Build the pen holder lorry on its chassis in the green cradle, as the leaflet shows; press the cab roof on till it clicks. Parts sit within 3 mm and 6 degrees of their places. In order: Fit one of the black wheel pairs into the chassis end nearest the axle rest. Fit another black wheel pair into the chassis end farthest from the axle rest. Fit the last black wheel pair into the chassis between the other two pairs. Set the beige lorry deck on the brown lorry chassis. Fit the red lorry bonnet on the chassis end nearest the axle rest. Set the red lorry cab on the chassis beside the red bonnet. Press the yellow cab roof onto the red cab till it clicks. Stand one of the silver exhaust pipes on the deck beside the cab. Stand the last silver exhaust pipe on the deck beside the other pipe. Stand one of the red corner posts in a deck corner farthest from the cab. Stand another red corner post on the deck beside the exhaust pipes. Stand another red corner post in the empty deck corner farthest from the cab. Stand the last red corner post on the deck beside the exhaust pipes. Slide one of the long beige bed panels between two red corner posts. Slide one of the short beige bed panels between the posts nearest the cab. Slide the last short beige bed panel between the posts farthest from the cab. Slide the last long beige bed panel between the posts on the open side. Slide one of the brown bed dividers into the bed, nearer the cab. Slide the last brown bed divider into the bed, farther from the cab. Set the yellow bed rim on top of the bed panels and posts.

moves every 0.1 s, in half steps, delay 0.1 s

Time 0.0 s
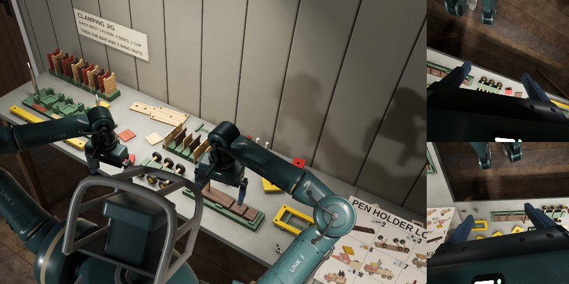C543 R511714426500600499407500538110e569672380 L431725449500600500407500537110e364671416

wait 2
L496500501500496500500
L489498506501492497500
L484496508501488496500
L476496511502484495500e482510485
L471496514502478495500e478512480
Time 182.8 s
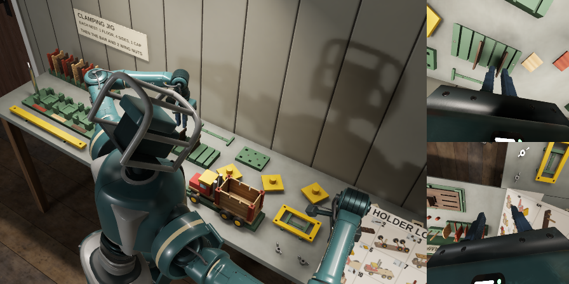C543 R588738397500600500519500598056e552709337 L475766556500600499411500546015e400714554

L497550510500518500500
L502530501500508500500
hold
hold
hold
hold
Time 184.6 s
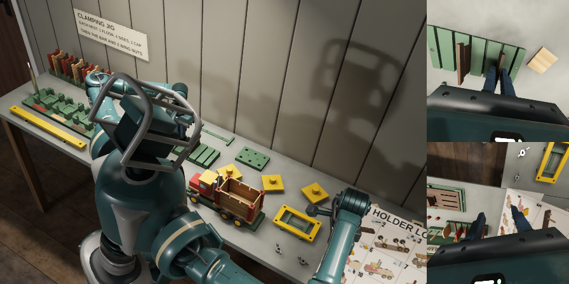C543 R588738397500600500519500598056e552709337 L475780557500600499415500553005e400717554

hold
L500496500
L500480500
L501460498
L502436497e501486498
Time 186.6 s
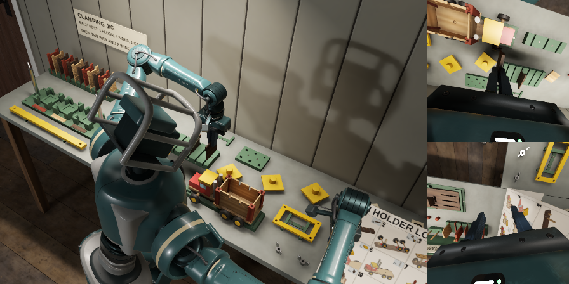C543 R588738397500600500519500598056e552709337 L509744503499600500415500552004e449684548

L557502410e589478451
L558502411e587482444
L557506413
L553512420
L534522446
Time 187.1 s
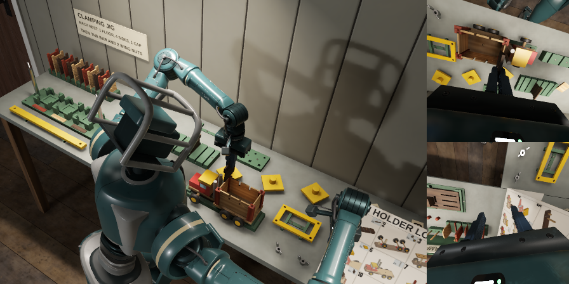C543 R588738397500600500519500598056e552709337 L525746479499600500415500552004e473680533

L516530474
L505522493500498500500
hold
hold
hold
hold
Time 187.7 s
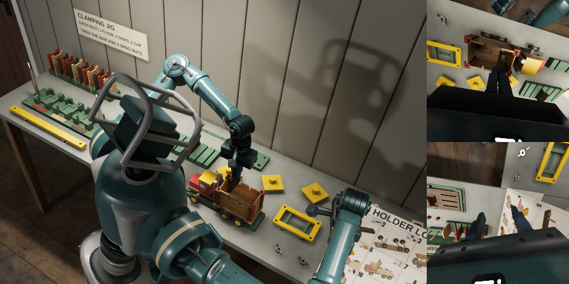C543 R588738397500600500519500598056e552709337 L527750476499600500414500552004e476681531

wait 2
L502504501
L503508502
L504510501
L503510500
L500510500
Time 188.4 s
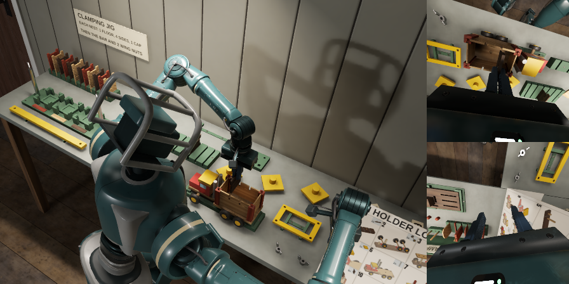C543 R588738397500600500519500598056e552709337 L527752476499600500414500552004e477682531

L499508502
hold
L500502500
hold
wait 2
L500522500
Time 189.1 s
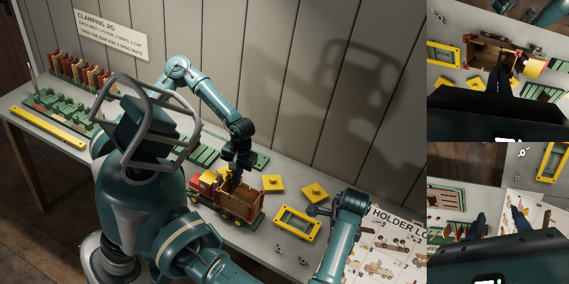C543 R588738397500600500519500598056e552709337 L527753476499600500414500552004e477683531

L500544500e510512500
L500556500e513516499
L500556500
L500544500
L500528500
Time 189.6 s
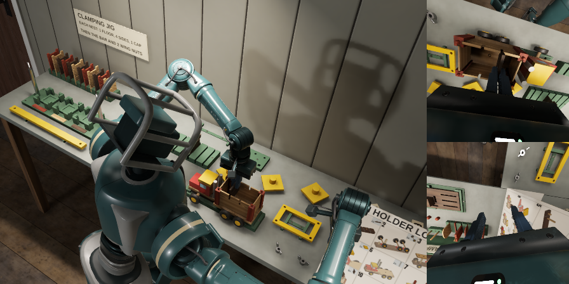C543 R588738397500600500519500598056e552709337 L527765476499600500414499552004e481688531

L500512500
hold
hold
L500506500
L500512500
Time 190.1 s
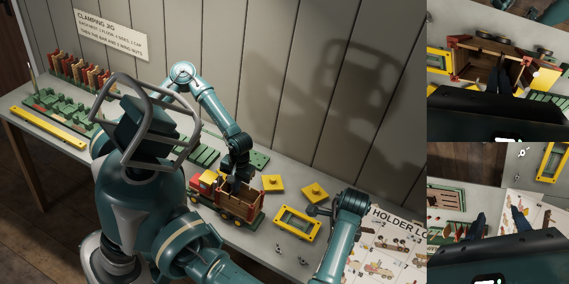C543 R588738397500600500519500598056e552709337 L527768476500600500414500552004e481688531

L500514500
L500514500
hold
L500502500500500500511
hold
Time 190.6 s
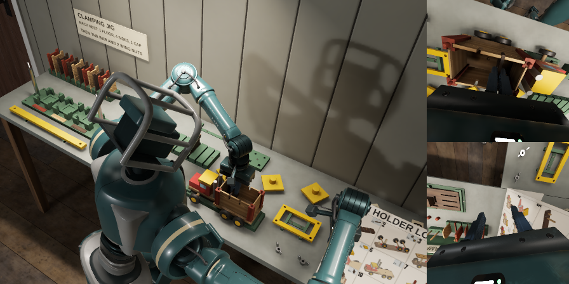C543 R588738397500600500519500598056e552709337 L527770476499600500415500552004e482690531

hold
hold
L500496500
L500480500
L499460502
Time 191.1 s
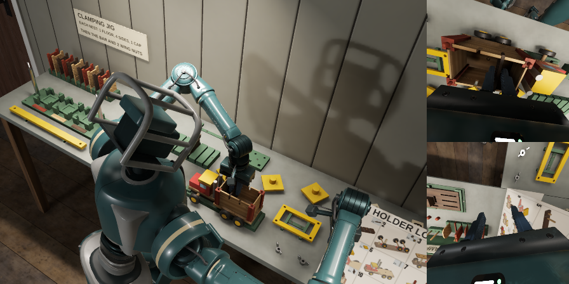C543 R588738397500600500519500598056e552709337 L527769476499600500415500552015e482689531

L492448514
L484450533
L469464561e439482540
L455480583500502500500e422492555
L450492594e413506560
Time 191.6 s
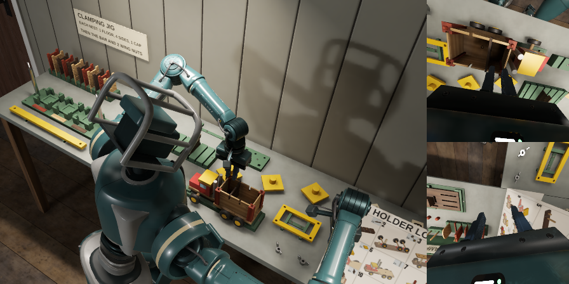C543 R588738397500600500519500598056e552709337 L521758488500600500415500552015e468685540

L450498597e410516556
L450500597e410522551
L450500597e408522542
L450500597e410524534
L450500597e410528526
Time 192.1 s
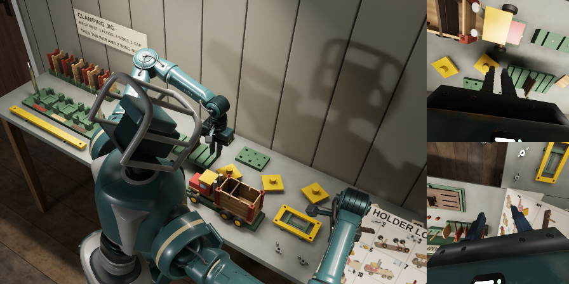C543 R588738397500600500519500598056e552709337 L507758515500600499415500553015e443690553

L450502597e412532520
L451502596e415534516
L451504596e419538511
L454514592502502501500e429538506
L462542574e449534503
